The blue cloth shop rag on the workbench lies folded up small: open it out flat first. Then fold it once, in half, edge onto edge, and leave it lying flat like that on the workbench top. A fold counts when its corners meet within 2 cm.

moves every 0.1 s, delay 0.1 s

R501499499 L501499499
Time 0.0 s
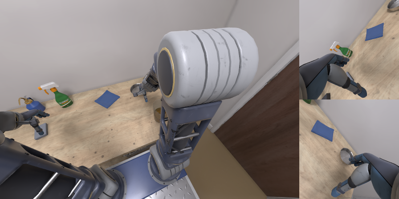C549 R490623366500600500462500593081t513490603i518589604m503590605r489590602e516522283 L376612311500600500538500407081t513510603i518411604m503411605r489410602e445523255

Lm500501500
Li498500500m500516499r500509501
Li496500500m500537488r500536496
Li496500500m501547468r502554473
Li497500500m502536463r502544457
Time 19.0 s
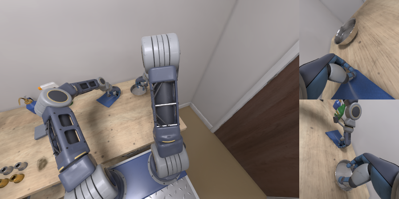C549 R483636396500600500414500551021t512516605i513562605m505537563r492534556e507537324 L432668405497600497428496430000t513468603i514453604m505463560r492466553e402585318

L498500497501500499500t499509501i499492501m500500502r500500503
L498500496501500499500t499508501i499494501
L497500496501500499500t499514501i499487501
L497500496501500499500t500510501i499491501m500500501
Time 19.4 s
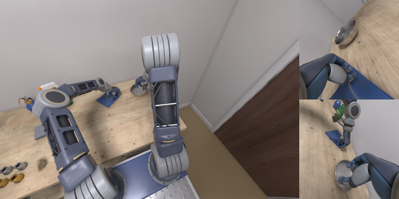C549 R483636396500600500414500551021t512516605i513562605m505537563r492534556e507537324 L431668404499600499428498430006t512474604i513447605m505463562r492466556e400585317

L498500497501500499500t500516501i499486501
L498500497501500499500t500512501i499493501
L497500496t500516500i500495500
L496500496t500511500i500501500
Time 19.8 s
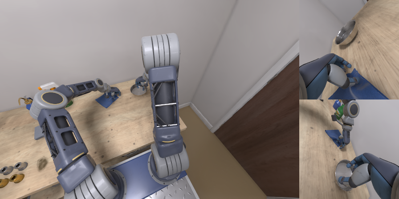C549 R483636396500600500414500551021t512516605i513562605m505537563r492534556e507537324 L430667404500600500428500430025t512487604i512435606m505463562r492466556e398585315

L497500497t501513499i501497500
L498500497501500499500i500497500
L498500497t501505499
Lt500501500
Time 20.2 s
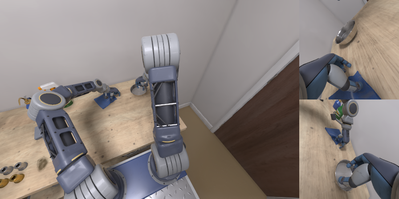C549 R483636396500600500414500551021t512516605i513562605m505537563r492534556e507537324 L429668403501600500428501430037t513497604i512433606m505463562r492466556e397586314

Lt500498500
Lt500497501
Lt500496501
Lt500494501
Lt499493500
L501496499500497500500t499493500
L501489499500492500500t499493500
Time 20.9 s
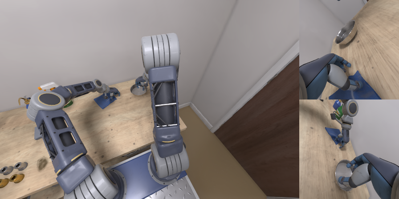C549 R483636396500600500414500551021t512516605i513562605m505537563r492534556e507537324 L429667403501600500429501430032t513493604i512432606m505463562r492466556e397585314

L498483497500488500500t500495500
L493481494500485500500t500499500
L490483492500486500500
L490487492500488501500
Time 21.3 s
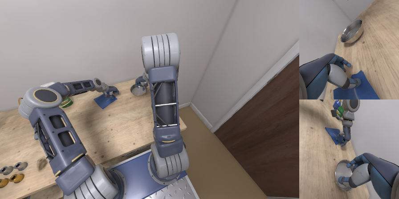C549 R483636396500600500414500551021t512516605i513562605m505537563r492534556e507536323 L427661401501600500443500418027t512488604i512432606m505463562r492466556e400573310

L493492494500492501500t500501500
hold
hold
hold
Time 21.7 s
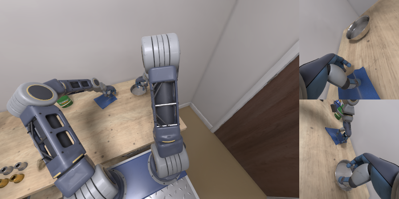C549 R483636396500600500414500551021t512516605i513562605m505537563r492534556e507537324 L424658399500600500451500413028t512488604i512432606m505463562r492466556e401570309

L501500499500504500500t500492500i500509500
L502501498500508500500t500488500i500513500
L501502498500512500500t500488500i500513500
L503502498500515500500t500494500
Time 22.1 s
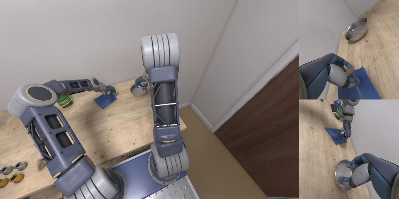C549 R483636396500600500414500551021t512516605i513562605m505537563r492534556e507537324 L425659399500600500444500417016t512481605i512442606m505463562r492466556e398573309

L502503497500517500500t500497500
L502503497500518500500t501500500i501504499
L503504497500517500500t501493498i501508497m500500499r500500499
L503505498500515500500t500498500i500499500m499500500r500500499
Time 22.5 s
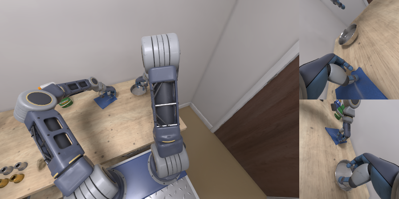C549 R483636396500600500414500551021t512516605i513562605m505537563r492534556e507537324 L426661398500600500425500434008t513476604i513448605m505463562r492466556e394582310

L502508498498514503500m499500500r500501500
L502510499497512505500i499496501m500500501r500500501
L502510499498507504500
L500509499
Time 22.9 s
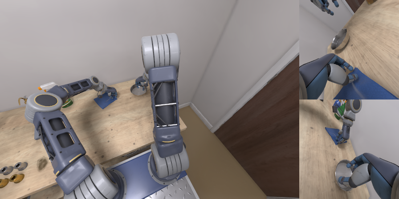C549 R483636396500600500414500551021t512516605i513562605m505537563r492534556e507537323 L426665398495600497414494450006t512475604i513448605m505463563r492466556e396587314

L500507499i500499500
L500504499500500500500m500500499
L501502499
hold
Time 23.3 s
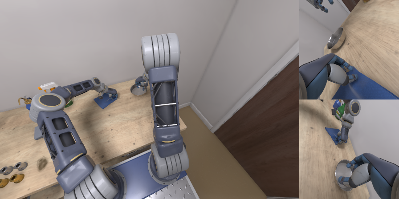C549 R483636396500600500414500551021t512516605i513562605m505537563r492534556e507536323 L426667398494600497413494451006t512475605i513448605m505463562r492466556e396588315

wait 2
L499500498t500503500i499494501
L498500497t500506500i499491501
L497500497t500507500i499490501
L497500497t500508500i500489501
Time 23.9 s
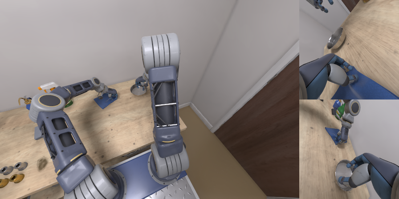C549 R483636396500600500414500551021t512516605i513562605m505537563r492534556e507537324 L425667398494600497413494451012t513478604i513444605m505463562r492466556e396588314

L497500497t500508500i500489500
Lt500507500i500490500
L499501498
hold
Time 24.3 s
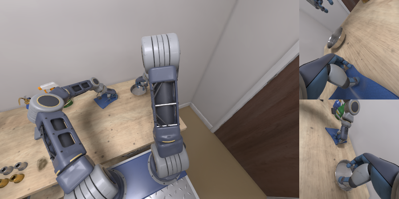C549 R483636396500600500414500551021t512516605i513562605m505537563r492534556e507537324 L424667397495600497413494451023t513485604i513436605m505463562r492466556e395588314

Lt500494500i500503500r500500499
Lt501485498i501512498m500500498r500500497
Lt501479495i502520496m500500497
Lt501481495i502518496
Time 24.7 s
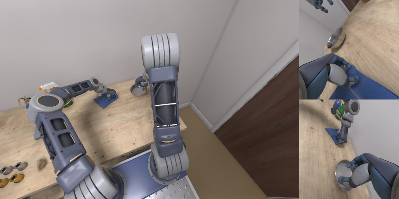C549 R483636396500600500414500551021t512516605i513562605m505537563r492534556e507537324 L424667397495600497413494451007t514474603i514446604m505463560r492466554e395588314

Lt500491498i501508498m500500497r500500498
Lt500499501i500500501r500500498
Lt499502501i499498501m500500497r500500498
Lt499503501i499498501r500500498
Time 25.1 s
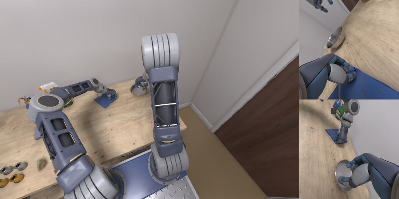C549 R483636396500600500414500551021t512516605i513562605m505537563r492534556e507536323 L424668397494600497413494451000t514468602i514451603m505463557r492466551e395588314

Lt499502501i499498501m500500497r500500498
Lt499502501i499498501m500500499r500499499
Lt500502501m500500501r500499500
Li500498501m500500503r500500501
Lt500502501r500500502
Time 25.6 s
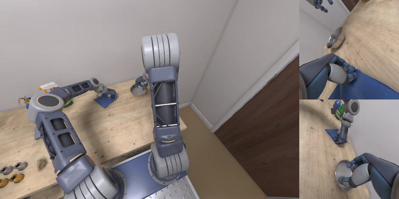C549 R483636396500600500414500551021t512516605i513562605m505537563r492534556e507537324 L424667397494600497413494451002t513471603i513449604m505463556r492465550e395588314

Lm500500503r500500502
Lr500500502
Lm500500502
Lr500500502
Lm500500501
hold
Lt500504501i499496501m500500501
L499500498500500499500t500515502i499486502m500500501r500501501
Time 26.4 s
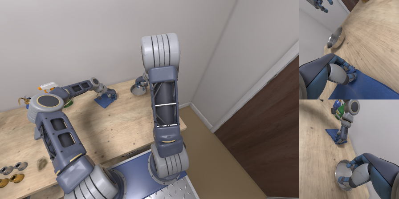C549 R483636396500600500414500551021t512516605i513562605m505537563r492534556e507537324 L424667397494600497413494451003t513472604i513448605m505463560r492465554e395588314

L498500497501500498500t500526501i499475501m500500502
L497500497t500527500i500474500
L497501497t500523498i500477498r500500501
L498502497500500499500t500517497i501483497
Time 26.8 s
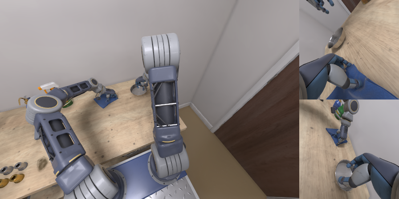C549 R483636396500600500414500551021t512516605i513562605m505537563r492534556e507537324 L423667396496600498413496450043t513499605i513422606m505463562r492466555e394588312

L498501497t500505499i501489497
L498500497501500499500t500499500
Lt500496501
L498499498i500502501
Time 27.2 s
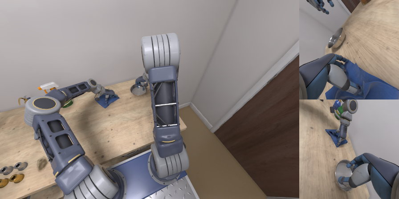C549 R483636396500600500414500551021t512516605i513562605m505537563r492534556e507537323 L422668395498600499413498450053t513504604i513412603m505463562r492466556e392589311

L497499498i499506502
L497499497i499507502
L497499497500500499500t500499500
L497500497i500505501
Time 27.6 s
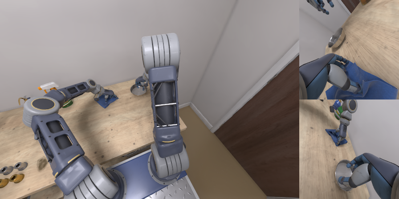C549 R483636396500600500414500551021t512516605i513562605m505537563r492534556e507537323 L421667395499600499413498450049t513502604i512418605m505463562r492466556e391589310

L498500498
L498500497
L498497497501498500500t500501500
L499491498501495500500
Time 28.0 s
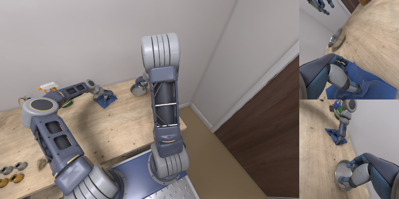C549 R483636396500600500414500551021t512516605i513562605m505537563r492534556e507537324 L420667394499600499414499449047t513502604i512420605m505463562r492466556e390589309

L501485500500491499500
L503480500500488499500i500499500
L504479501501487500500
L505483501501489500500
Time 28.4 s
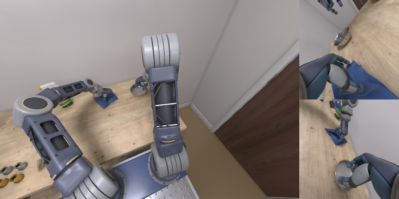C549 R484636396500600500414500551021t512516605i513562605m505537563r492534556e508537324 L421660394500600500423500436048t513502604i512420606m505463562r492466556e393581306

L504489501500493499500
L502494500
L501498499500499500500
hold
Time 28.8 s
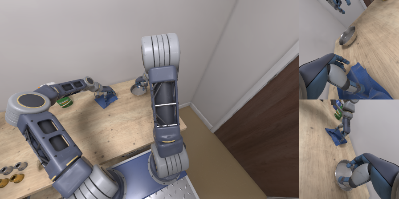C549 R483636396500600500414500551021t512516605i513562605m505537563r492534556e507537324 L422657395501600500428500431048t513502604i512420606m505463562r492466556e393577306

L500499499
R497501500500500501500t500506500i500495500 L500499499500501500500t500487500i500511500
R490504503498501502500 L500499498500502500500
R481508506495503504500t500506500i500495500 L499500497501503500500t500488500i500510500
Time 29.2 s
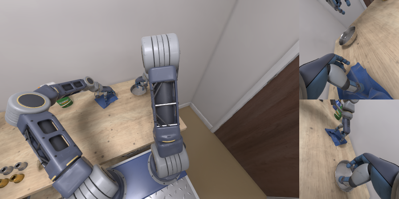C549 R481637397499600498415500552015t512520605i513559605m505537563r492534556e506537325 L421657395501600500427500432035t513494605i512428606m505463562r492466556e392578306

R473512509493504506500t500505500i500495500 L498500497501504500500t500490500i500510500
R469513510492505507500t500504500i500495500 L499500496500505500500t500490500i500511500
R468514511492505507500t500504500i500495500 L499499496500505500500t500499500i500502500
R468514511492505507500t500505500i500495500 L498499496500505499500t501492499i501508499m500500499r500500499
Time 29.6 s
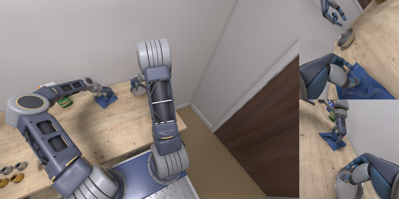C549 R468643401489599487418498557007t513525605i513554605m505537563r492534556e503545333 L422658393501600500423501437020t513484605i512438606m505463562r492466556e392580304

R469514511492505507500t500505500i500495500 L498500496500505499500t500497500i500503500m499500500r500500499
R469514510492505507500t500505500i501495500 L499500496501505500500r500500501
R468514510492505507500t500505500i501495500 L499500496501506500500t500495499i501507498r500499500
R469514510492505507500t500505500i501495500 L499500496500505499500t499500500i500500499m500500501r500500501
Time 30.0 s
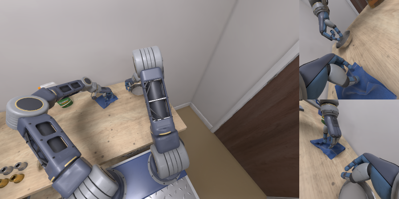C549 R454649406477594476423498564000t513531605i514548606m505537563r492534556e497554341 L421658392501600501418502443014t513480604i513442605m505464562r492466556e391582304

R470514509493505506500t500505500i500495500 L499500497500505499500i500499500
R473513505494505506500t500505498i500495498 L499500497500504500500t500502501
R477513500494504505500t502518492i503482492m500500498r500500498 L499500497500504500500t500501500
R481512495495503505500t504531482i507469481m500500497e491514506 L499500497501504500500
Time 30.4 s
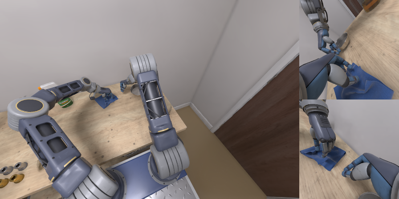C549 R442655408468589468428499569000t513536604i514543605m505537562r492534555e493563347 L420659391502600501414502449015t512480605i513441605m505464563r492466556e390584304

R483512490495503505500t503525488i505475487r500500497 L500501498500503500500
R485513488495503504500t503515493i503484493m500500497 L500501498500503500500
R486513487495503504500t504505498i501495498r500500498 L500501498500503500500
R488513487495503504500t504494503i499508503m500500497r500500498 L500501498500503499500
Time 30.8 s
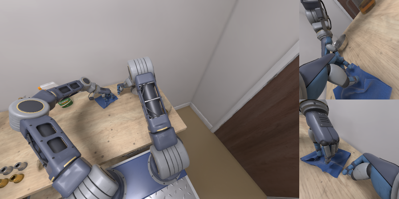C549 R434661403461584463431500572000t508543600i516533601m505537559r492534552e491567348 L420659390502600501412503453015t512480604i513441605m505464563r492466556e389585304

R491510490497502503500i500507503r500500498
R494509493499501502500t504495502m500500497r500501498 L500500499500501500500
R496509495m500500499
R499508497r500501500
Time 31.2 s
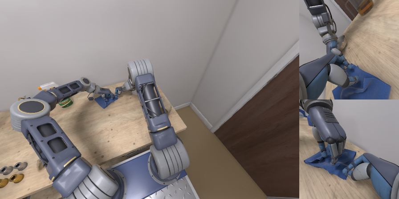C549 R431666400457581461432500574000t507541601i516537603m505537556r492535550e490570350 L420660390503600501411503455015t512480604i513441605m505464563r492466556e389587304

R499506498500500500500m500500501 L501499499
R500504498
Rt506512495i503490494r500500501
Rt508525485i505477483r500499500
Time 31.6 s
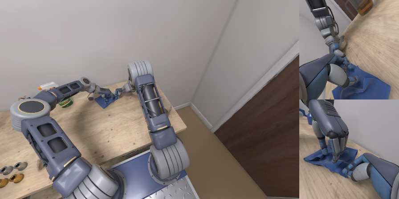C549 R431668400457581461432500574000t507542601i516536602m505537557r492535550e490571351 L420660390503600501411503455015t512480604i513441605m505464563r492466556e389586304

Rt510531479i508472476m500500498r500500498
R500500499i506478481
Rt509522485i503486488m500500498
Rt509519487i501496497r500501498
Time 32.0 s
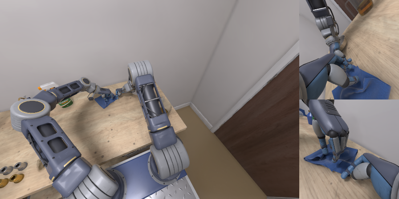C549 R430668400457581461432500574000t509552595i519518590m505540555r492535549e490571351 L420660390503600501411503455015t512480604i513441605m505464563r492466556e389586304

R501498499t508516490i500497499m500499499
R501495500t507511494i500500501
R501491501t505508496i500500501m501499500
R501489501t505508497i500499500
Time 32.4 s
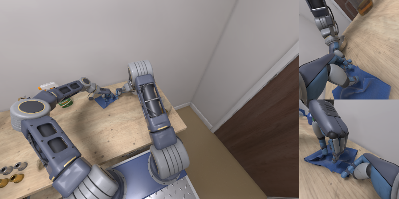C549 R431666400457581461432500574000t510552597i518521595m505541556r492536547e490570350 L420660390503600501411503455015t512480604i513441605m505464563r492466556e389586304

R502489501t504508497i500499500
Rt502501500i499505503m500497501r500500502
R501497499t500488504i497517507m500496504r500498505
Rt503477506i496522507m500497503r500498506
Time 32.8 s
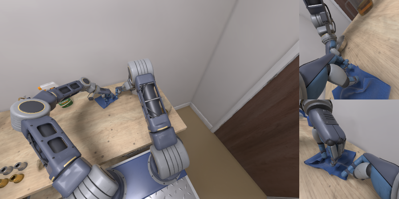C549 R431664400457581461432500574000t509549599i517526598m505540557r492535549e491568349 L420660390503600501411503455015t512480604i513441605m505464563r492466556e389586304

Rt503477505i496527508m500497505r500499505
Rr500500504
hold
hold
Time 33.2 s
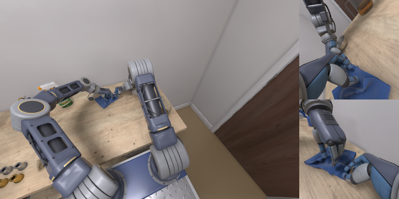C549 R431664400457581461432500574004t511527604i513551605m505537562r492534555e491568349 L420660390503600501411503455015t512480604i513441605m505464563r492466556e389586304

hold
hold
R500502499
R499504499
R499506499i499501500
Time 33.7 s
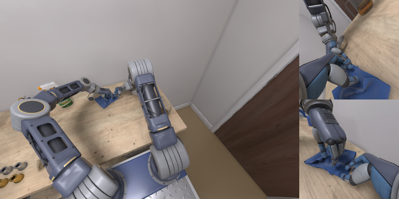C549 R431665400457581461432500574006t512526604i513552605m505537562r492534555e491569350 L420660390503600501411503455015t512480604i513441605m505464563r492466556e389586304

R499506499
R499506499t501500501i499500500
R499505499
hold
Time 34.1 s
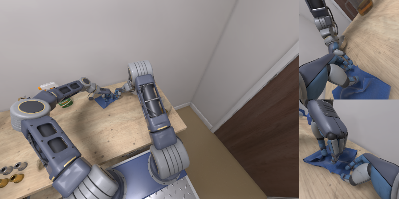C549 R430668400457581461432500574006t512526604i513552605m505537562r492534555e490571351 L420660390503600501411503455015t512480604i513441605m505464563r492466556e389586304

hold
Ri500501500
hold
L500500499
L501506501
L501513502
L501514501
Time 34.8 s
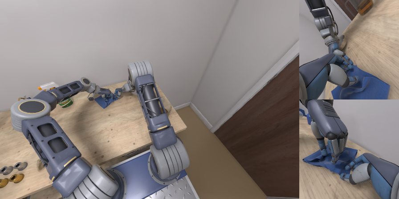C549 R429668401457581461433500574006t513526605i513552605m505537562r492534555e489571351 L419662391503600501411503455015t512480604i513441605m505464563r492466556e388588306

L501512500
L502508500
L501505500
L501503499
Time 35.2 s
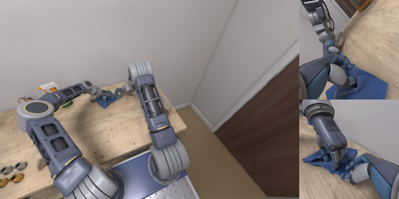C549 R430668400457581461432500574006t513526605i513552605m505537562r492534555e490571351 L420667391503600501411503455015t512480604i513441605m505464563r492466556e389591306

Ri499501501 Lt500496500i499505500
L499501498
L498501498t500496500i500505500
Ri499502500 L498501497t500496500i501506500
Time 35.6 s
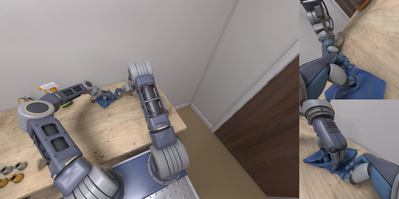C549 R429667401457581461433499574006t513526605i513552606m505537562r492534555e489571351 L419667391503600501411503455011t513478604i512444606m505464563r492466556e388591307

L498501497t500496500i501506500
L498501497i501507499
L498501497t500496500i501508499
L497501497t500496500
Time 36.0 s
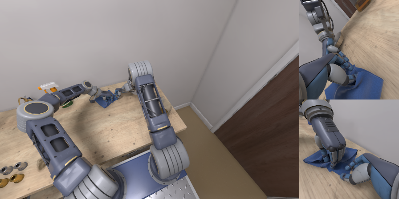C549 R429667401457581461433499574006t513526605i513552605m505537562r492534555e489571351 L418667391503600501411503455005t513474604i513449606m505464563r492466556e387591306

L497501497t500496500i500506500
L497501497t500496500i501507499
Ri499503500 L497501497t500496500i500502499
Lt500496500
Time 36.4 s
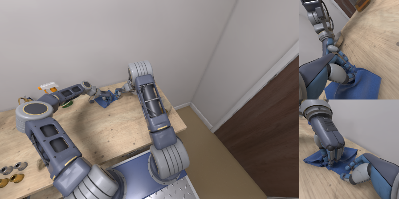C549 R429667401457581461433499574006t513526605i513552605m505537562r492534555e489571351 L417667390503600501410503456000t513470604i513452607m505464563r492466556e387591306

Lt500495500
Lt500495500
Lt500495500
Lt500494499
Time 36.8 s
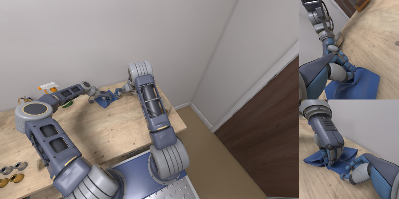C549 R429668401457581461433500574006t513526605i513552605m505537562r492534555e489571351 L417667390503600501410503456000t513466605i513450606m505463563r492466556e387591306

Ri499502501 Lt500493499
Lt501491497i502510497m500500499r500500499
Lt501485494i503518494m500500497r500500497
Lt502480490i504523490
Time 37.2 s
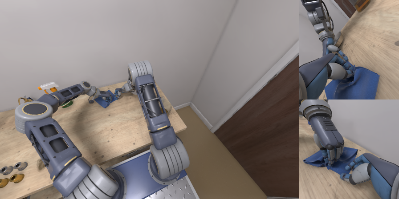C549 R429667401457581461433500574006t513526605i513552605m505537562r492534555e489571351 L417667390503600501411503455000t513463605i513450606m505463562r492466555e387591306

Lm500500497
L498498499m500500497r500500498
L497493499r500500498
L495487501m500500497r500500498
